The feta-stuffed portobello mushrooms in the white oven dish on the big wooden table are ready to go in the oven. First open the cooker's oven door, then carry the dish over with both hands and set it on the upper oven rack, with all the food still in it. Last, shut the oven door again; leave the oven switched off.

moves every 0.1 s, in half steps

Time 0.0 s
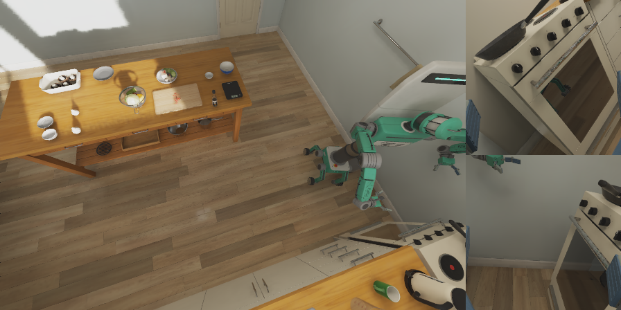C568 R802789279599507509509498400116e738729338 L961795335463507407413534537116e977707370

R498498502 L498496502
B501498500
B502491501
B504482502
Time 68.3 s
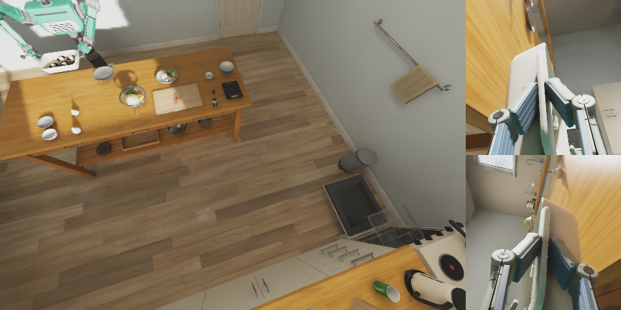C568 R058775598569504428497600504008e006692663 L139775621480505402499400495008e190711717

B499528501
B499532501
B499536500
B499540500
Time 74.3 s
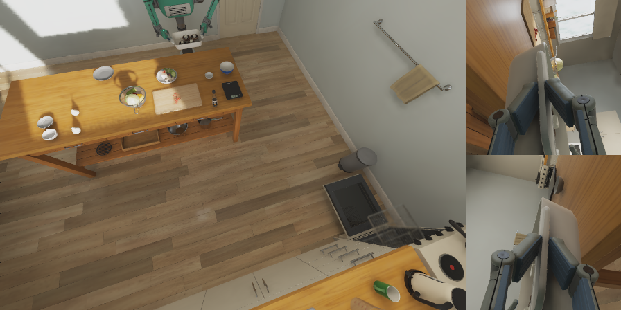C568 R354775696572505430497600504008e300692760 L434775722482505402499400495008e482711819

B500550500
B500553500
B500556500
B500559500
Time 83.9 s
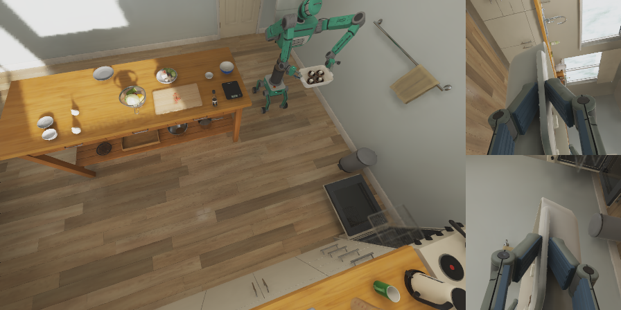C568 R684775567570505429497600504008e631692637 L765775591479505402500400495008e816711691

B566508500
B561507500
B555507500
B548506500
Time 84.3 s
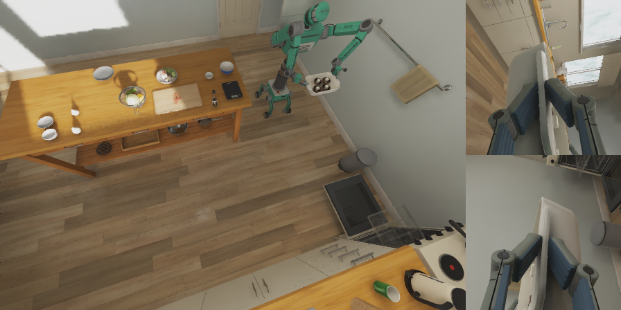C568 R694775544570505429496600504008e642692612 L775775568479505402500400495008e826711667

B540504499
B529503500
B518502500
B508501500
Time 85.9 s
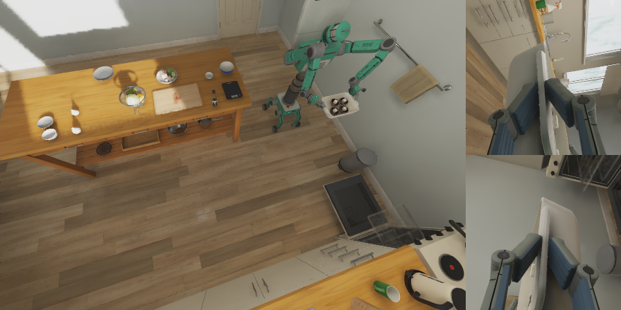C568 R722775478570505429497600504008e669692547 L803775502479505402500400495008e853711602

R497492505 B560507500
B553506500
B545505500
B535504500
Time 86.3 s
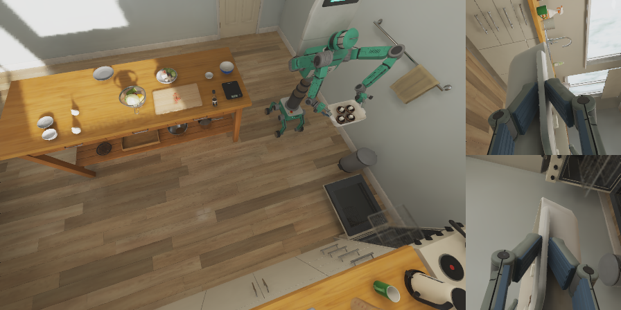C568 R730775458570505429497600504008e678692526 L811775482479505402500400495008e862711580

B525503500
B514502500
B506501500
B508501500
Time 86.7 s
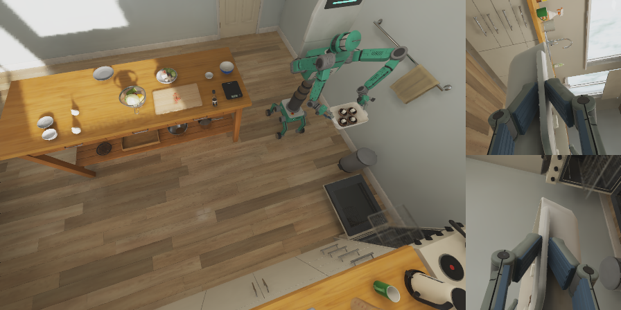C568 R732775453570505429497600504008e681692519 L813775477479505402500400495008e865711573

B519502500
B531504500
B541505500
B550506500
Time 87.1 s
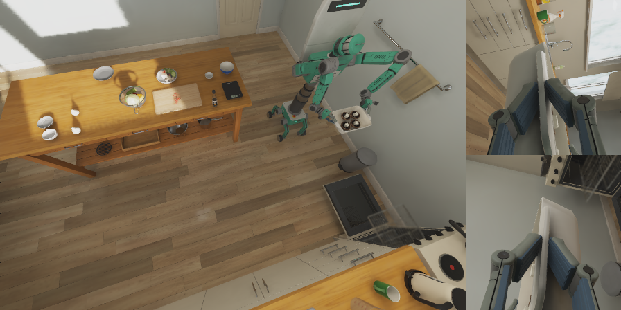C568 R737775440570505429497600504008e686692508 L818775464479505402500400495008e870711563

B558507499
B563508499
B566508499
B568508500
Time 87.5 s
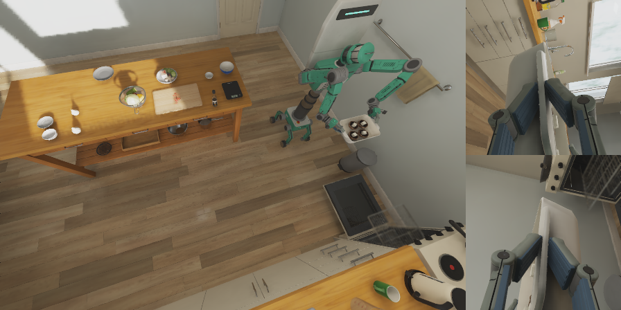C568 R748775415570505429497600504008e696692484 L829775439479505402500400495008e880711538

B568508500
B566508500
B562507499
B557507499
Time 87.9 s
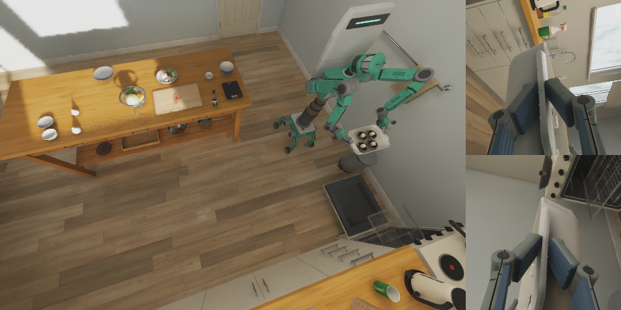C568 R759775390570505429497600504008e706692459 L840775413479505402500400495008e891711513

B550506500
B540505500
B530503500
B519502500
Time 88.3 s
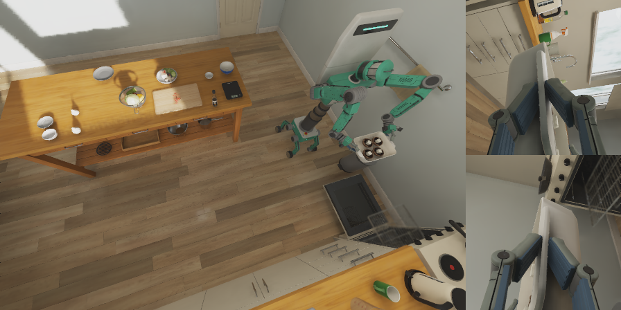C568 R765775375570505429497600504008e713692442 L846775398479505402500400495008e898711496

B509501500
B506501500
B513502500
B525503500
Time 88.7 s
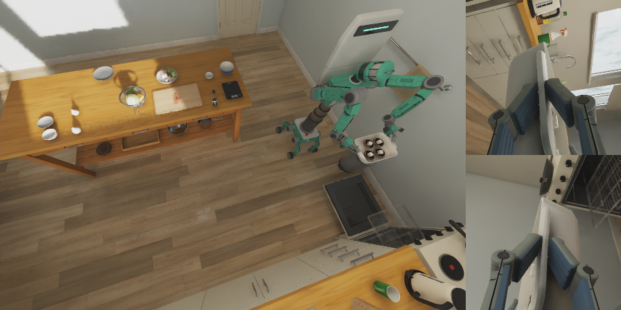C568 R766774372570505429497600504008e715692438 L847774395479505402499400496008e899711492

B536504500
B546506500
B554507500
B560507500
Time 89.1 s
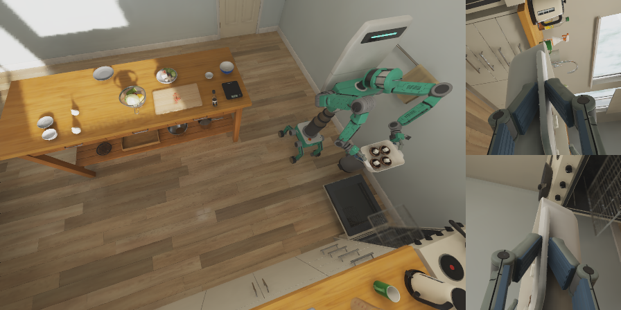C568 R774775352570505429497600504008e722692421 L855775376479505402500400495008e907711475

B565508500
B567508501
B568508501
B567508500
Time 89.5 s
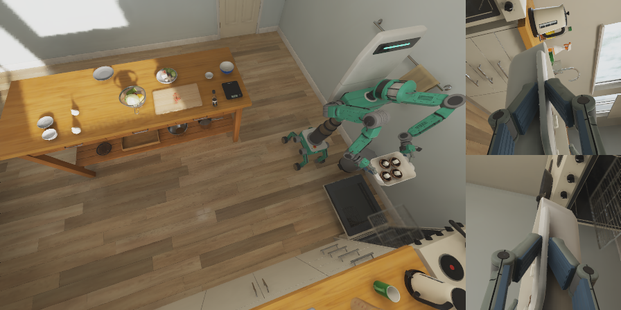C568 R786775326570505429497600504008e733692395 L867775349479505402500400495008e918711449

B564508500
B559507500
B553506500
B545505500
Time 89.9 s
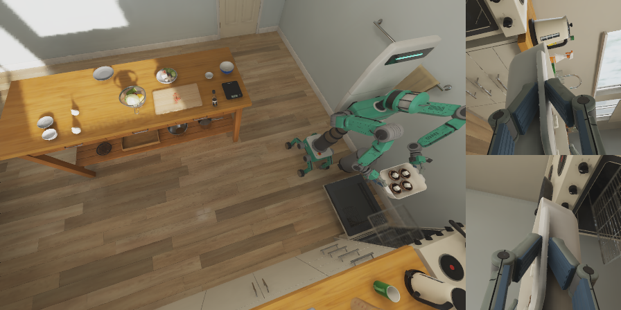C568 R796775303570505429497600504008e743692371 L876775327479505402500400495008e928711425

B536504500
B525503500
B514502500
hold
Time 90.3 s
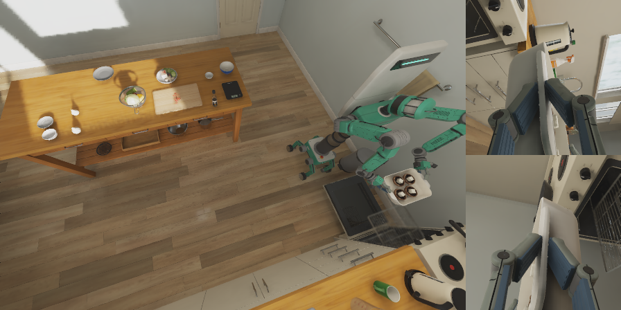C568 R799775294570505429497600504008e748692360 L880775318479505402500400495008e932711414

hold
hold
hold
hold
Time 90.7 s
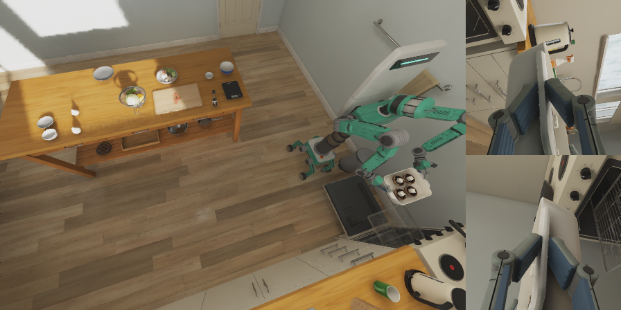C568 R799775295570505429497600504008e748692360 L880775318479505402500400495008e932711414

hold
hold
hold
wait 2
R497496504 L497496504
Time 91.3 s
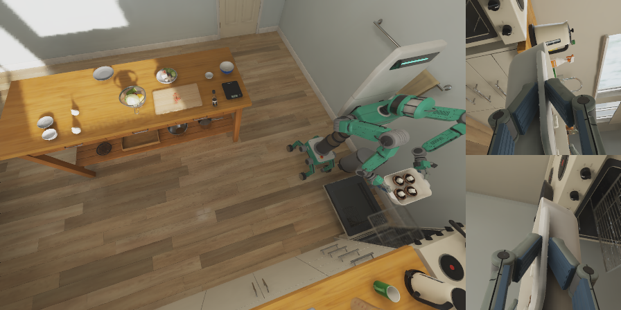C568 R799775295570505429497600504008e748692360 L880775318479505402500400495008e932711415

R497506504e500516498 L497504504e498514498
R497516504e500528498 L497516504e498526498
R497526504e500536500 L497526504e500536498
R497532504e500542498 L497532504e500542498
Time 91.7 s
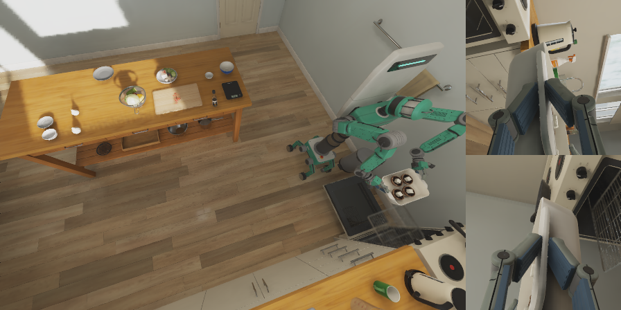C568 R799780295570505429497600504008e748697360 L880780318479505402500400495008e932716414

R497542505e503552495 L497542505e499550496
R497550504e504556491 L497548504e500554492
R497546504e504554491 L497546504e500552492
R497540504e501548494 L497538504e499546496
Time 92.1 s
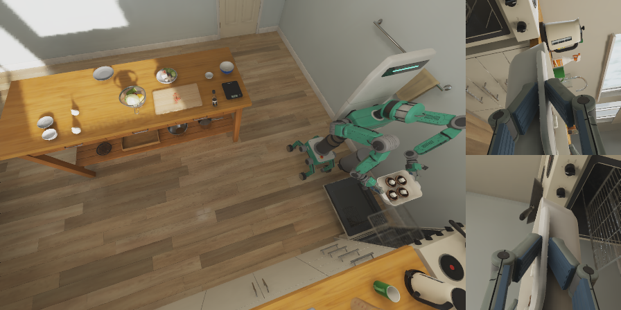C568 R799791295570505429497600504008e748708359 L880791318479505402500400495008e932727413

R497534504e500544498 L497532504e498542498
R497536505e500546498 L497534505e498544498
R497536504e500546498 L497536504e500546498
R497534504e500544500 L497534504e500544500
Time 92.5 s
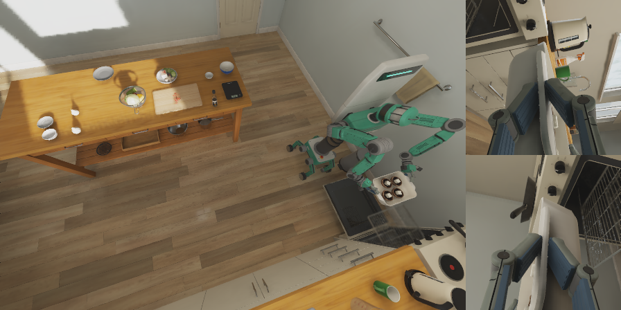C568 R799801295570505429497600504008e748717359 L880801318479505402500400495008e932736413

R497534504e500544500 L497532504e500544500
R497536504e500546498 L497534504e498544498
R497538504e501548496 L497538504e499546496
R498538502e501546496 L498538502e501546496
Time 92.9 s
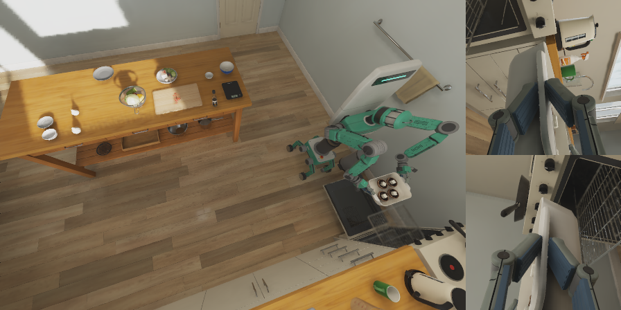C568 R799810295570505429497600504008e748726359 L880810318479505402500400495008e932745413

R497536504e503546496 L497536504e500546498
R499534504e500546498 L499532504e500544498
R499534504e500544500 L499532504e498542500
R497536504e500546498 L497536504e498546498
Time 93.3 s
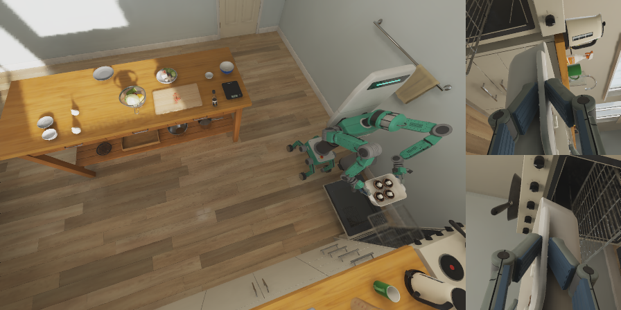C568 R799819295570505429497600504008e748735359 L880819318479505402500400495008e932754414

R495538503e500546498 L497536504e498546498
R497538504e501548496 L497538504e500548498
R497534504e500546498 L497534504e500546498
R497532504e500542500 L497532504e500544500
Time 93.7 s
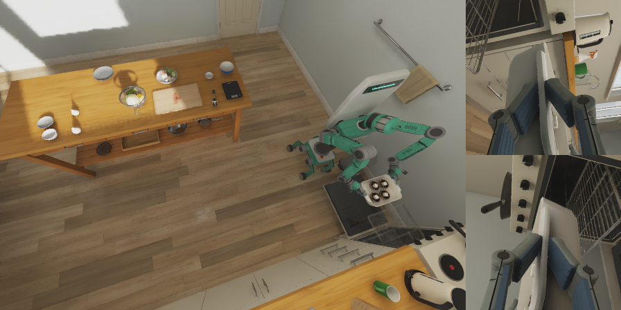C568 R799829295570505429497600504008e748745359 L880829319479505402500400495008e932764414

R498524502e499538504 L498524502e499538504
R498516502e499528504 L499514504e499528504
R497504504e500518500 L497504504e498518498
R497496504
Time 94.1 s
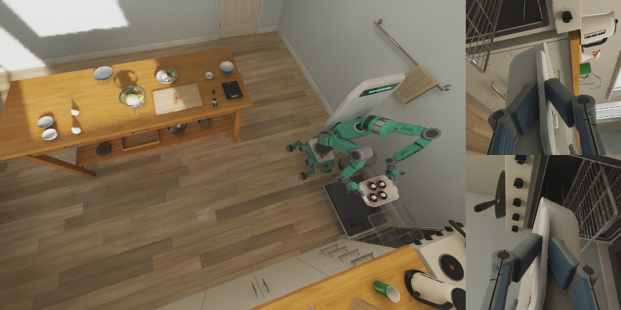C568 R799834295570505429497600504008e748751361 L880834319479505402500400495008e932770415

hold
hold
hold
hold
B503501500
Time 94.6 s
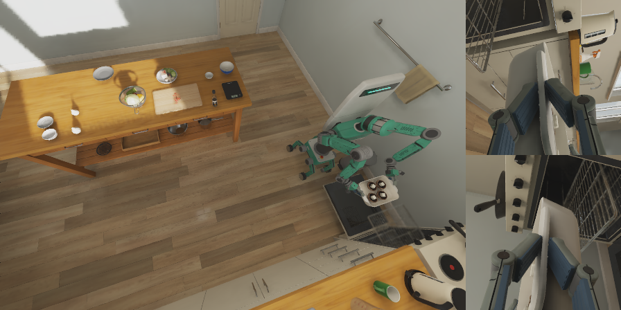C568 R799834295570505429497600504008e748751360 L880834318479505402500400495008e932770414

B513504500
B528509500
L502496498 B542514501
B550518501
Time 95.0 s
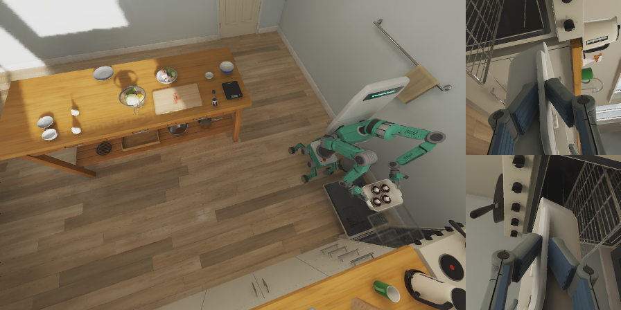C568 R806834283570505429497600504008e754751351 L887834307479505402499400495008e938770405

B552518500
B548516500
B539512501
B524508501
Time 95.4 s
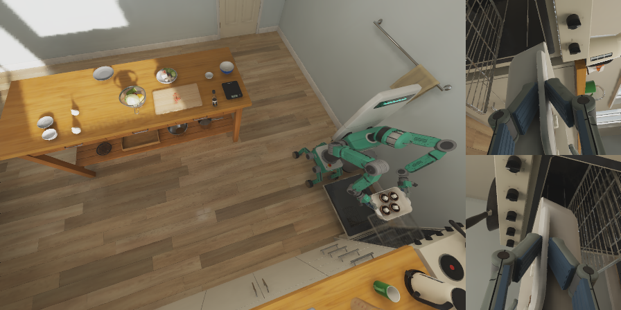C568 R819834267570505429496600504008e766751334 L900834291479505402500400495008e950770389

B509503500
hold
hold
hold
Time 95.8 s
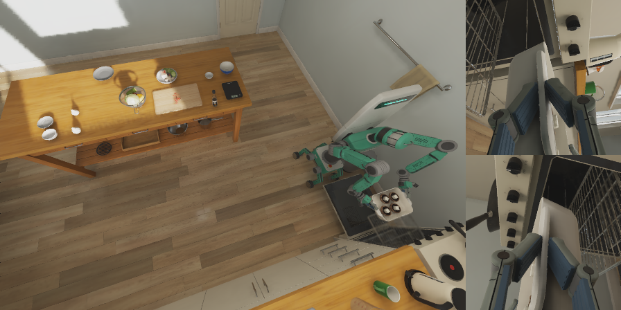C568 R818834267570505429497600504008e767751332 L899834291479505402499400495008e951770386

hold
hold
hold
hold
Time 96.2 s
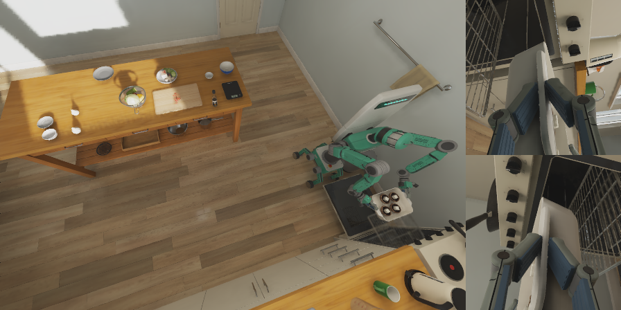C568 R819834267570505429497600504008e768751332 L900834291479505402500400495008e952770387

hold
R516510491 L516508491
R535528479 L535526479
R554544466 L554544466
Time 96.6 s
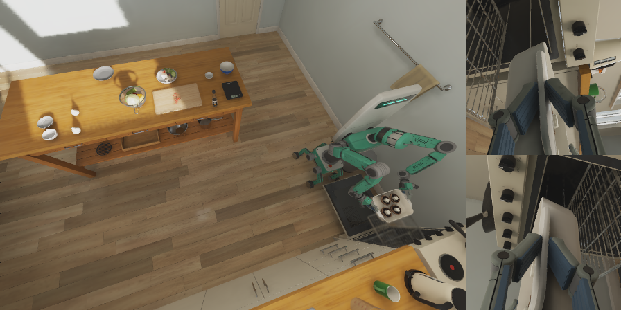C568 R824839263570505429497600504008e771754329 L905839287479505402500400495008e953773386

R559548463498500500500 L559548463
R561550462 L561548462
R561550462498500500500 L561550462498498498500e512560480
R561550462 L564550460
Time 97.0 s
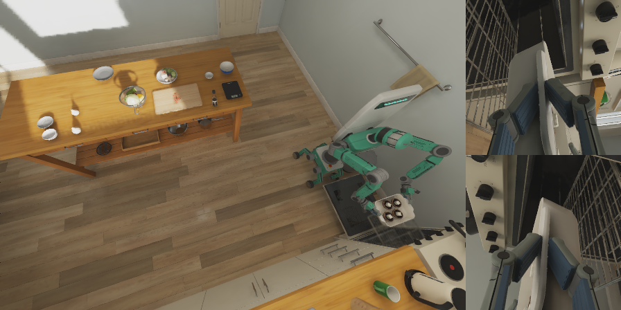C568 R837851254570504429497600503008e780768323 L918851278478505403499400495008e957784383

R561548462498500500500 L562548460
R556540455 L559538453
R552532448 L554528446
R549522441e517574479 L549518441
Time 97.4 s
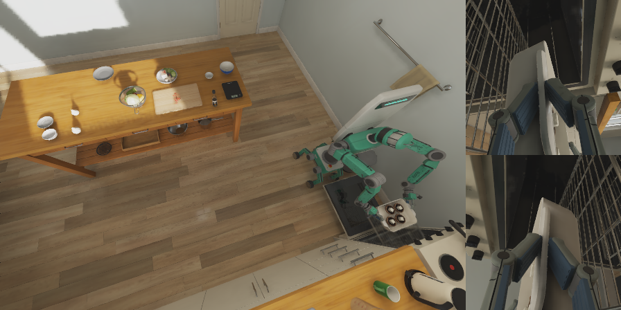C568 R850861243570504429497600503008e787783319 L931861267477505403499400495008e957795378

R546516438 L548514436
R544514436 L546512434
R546514438 L546512436
R543518442 L545516440
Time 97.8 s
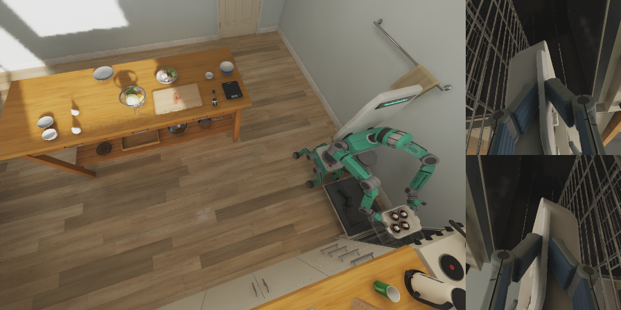C568 R861867229570504429497600503008e791798316 L941867253477505403499400495008e951804371

R537518451 L540518447
R521516470 L523516466
R507512487 L509510486
R500510500 L500508498
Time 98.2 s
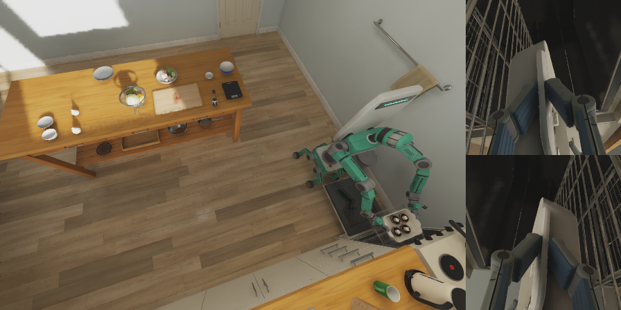C568 R865872223570504429497600503008e793811315 L946873247478505403499400495008e946814365

R497510504 L500508500496494499500
R497510504 L500510502
R497506504 L500506502e493530496
R497502504 Le496522499
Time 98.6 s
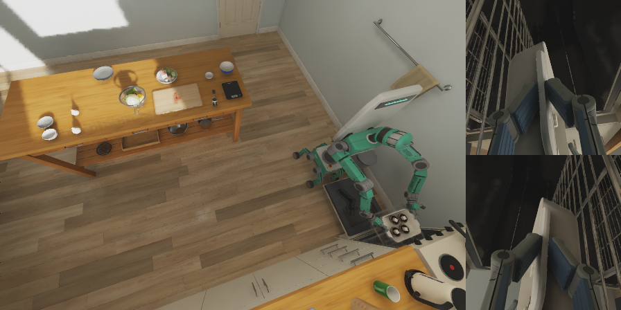C568 R865875223570504429497600503008e793815315 L946875247479503402499400497008e945818364

L500502502
hold
hold
R497504505500500500519 L500506502502498498519
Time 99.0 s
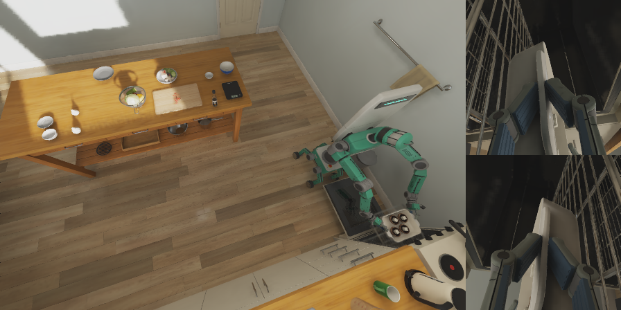C568 R865875223570503429498600502008e793816315 L946875247479503402499400497008e945819364

hold
hold
hold
hold
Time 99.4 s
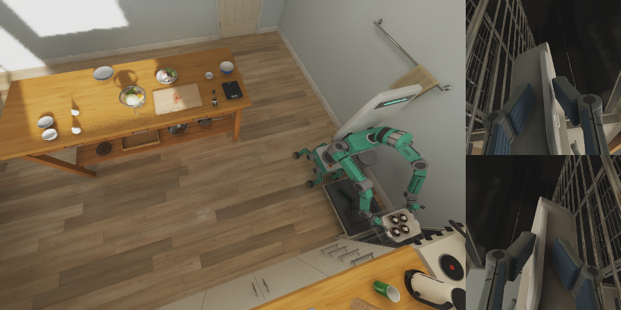C568 R865876223570504429498600503027e793817316 L946876247479504402499400496027e945819364

R498498502
L495494503
hold
R490496510 L499494512
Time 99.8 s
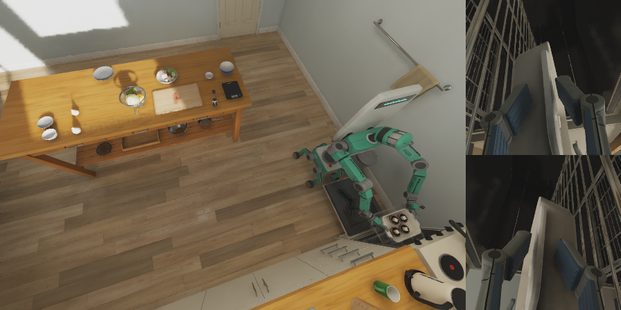C568 R865876223570503429498600502027e793817316 L946876247480504402499400496027e945819364

R477492522 L504490529
R464488537 L510488551
R450490553 L512488570
R442492561504502503503e480436496 L513490582504500501503
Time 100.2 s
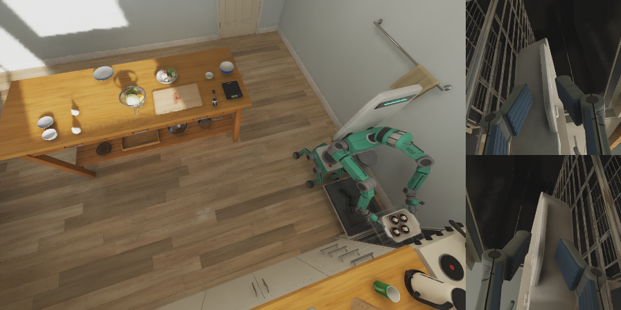C568 R857875232570504428497600503027e791807315 L949875258480504402499400496027e952813370

R440490563511504506503e478426499 L513490586512496501500
R446488564518508512506 L509488584522492501506
R453490560525510516500 L502486576529492500500
R457492558529510518503 L499488571533490499505e523432548
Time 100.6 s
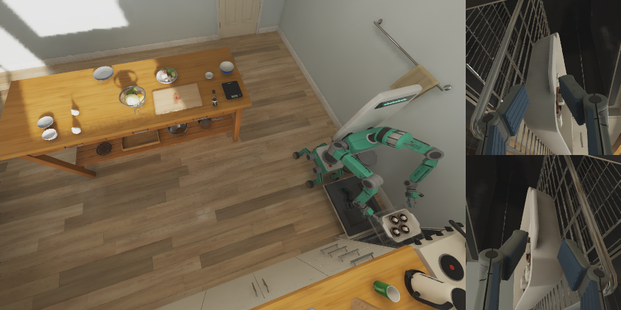C568 R846874245564520426489598517036e788789317 L951873275486520403500402479036e961800382

R453492558531512519500 L495492571537488500500
R443492560531512519500 L479492569537488500500
R424496562531512519500 L459492571537490500500
R411498563531512519503e474430527 L444494570537490500504
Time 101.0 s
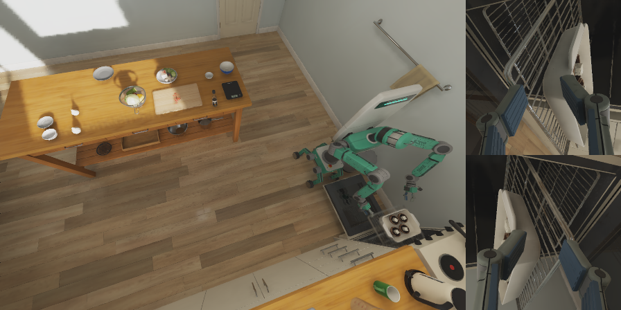C568 R833873257553544428479590539039e786772323 L945873290493545411503411455039e960782388

R405498564530514521500e468434528 L440496571537488500500
R405498562530514521500e469438530 L438498571537488500500
R407500564531512519500 L438498573537488500500
R407498564531512519504 L440496573537488500503
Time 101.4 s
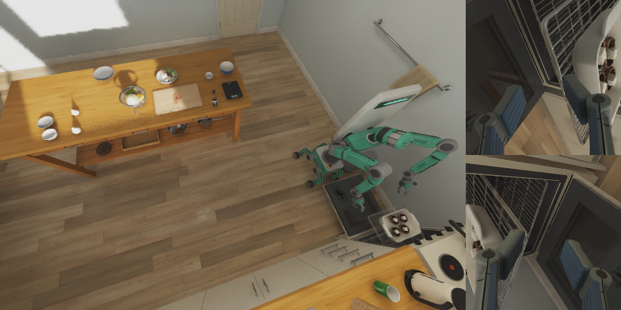C568 R814873271540565436472576559042e779758329 L933873305500566425508425434043e944763384

R405498564532512521500 L440496573537486500500
R405498564532512521500 L440496571535486499500
R407498564531514519500 L440496571535488497500
R412498559529512518503 L443496568535490499503
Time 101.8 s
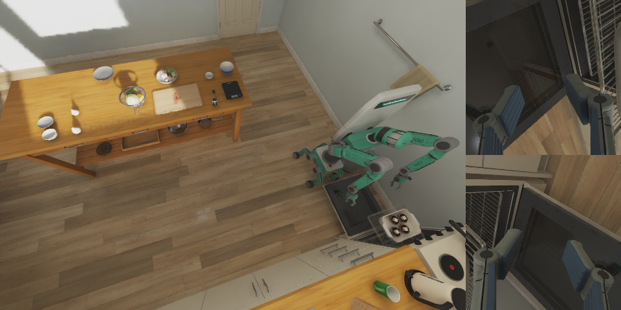C568 R794873284524582449469557576046e773748336 L921873321507583444514444419046e920749380

R421496553525510517500 L448496561531490500500
R443498539520508512500 L462496543522492501500
R472498519 L481498521
hold
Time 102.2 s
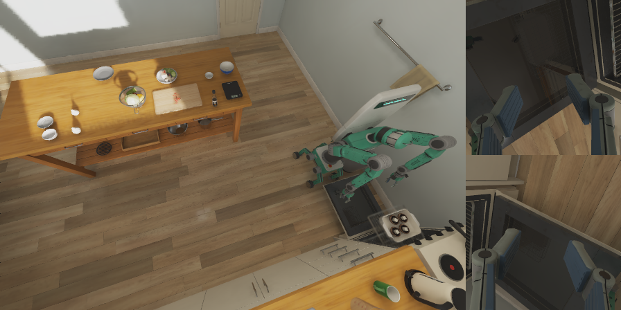C568 R785873291517589457469546583046e769744340 L914872328509589455518454413046e906744380

hold
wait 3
R500498500
L500498500
hold
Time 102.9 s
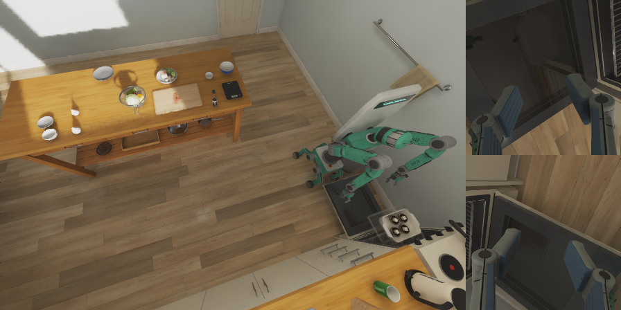C568 R785873290516589458469545583046e769744340 L914873328509589455518455413046e906744380

L500496500
hold
hold
B500495499
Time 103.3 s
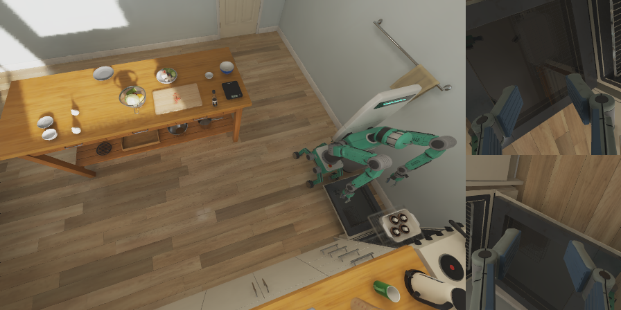C568 R785873290516589458469545583046e769744340 L914873328509589455518455413046e906744380

B499485497
B499473495
B498462492
B497454490
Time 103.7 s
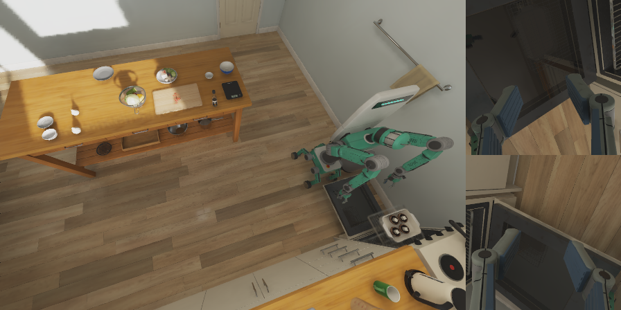C568 R774872289515589457470545584046e757744338 L904873324508589455517454413046e895744376

B497446489
B497440488
B497436487
B496433486
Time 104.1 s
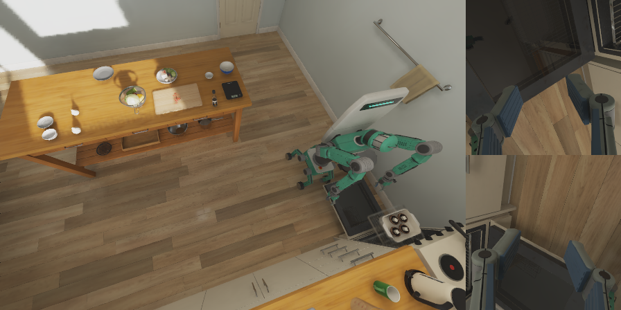C568 R744873285514589457473545585046e730744335 L876873315507589455513455412046e869744368

B496432485
B496432485
B496434486
B496438487
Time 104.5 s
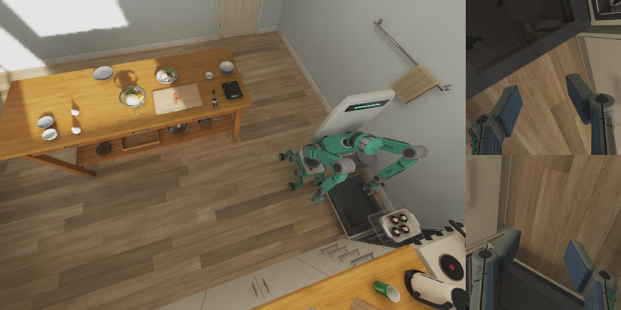C568 R710873282512589456476545586046e699744333 L843873307505589455509455411046e839744359

B497445488
B497452489
L504500501500500500500 B498460491
B499470494
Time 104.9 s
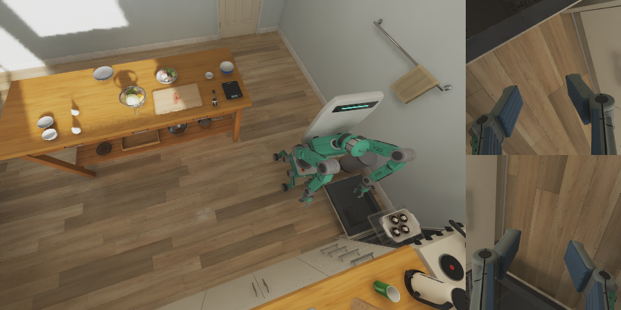C568 R685873281511589456479546587046e676744332 L818872301504589455506455411046e817744354

B499481496
B500492497
B508501490
B521509477
